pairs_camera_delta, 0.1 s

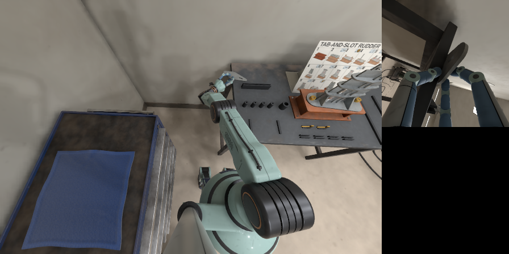R 290 -364 936, 77 -62 16, -6 -32 -95, 19, tips 0 -18 147, 15 9 147, -15 9 147. Base. Camera 1501, 0 -37 -93

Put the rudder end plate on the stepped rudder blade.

position x=+0 y=+0 z=+0 rotation rx=+0.0 ry=+0.0 rz=-0.1 grip=-1 thumb thumb_x=+0 thumb_y=+3 thumb_z=+0 index index_x=-2 index_y=-2 index_z=+0 middle middle_x=+2 middle_y=-2 middle_z=+0
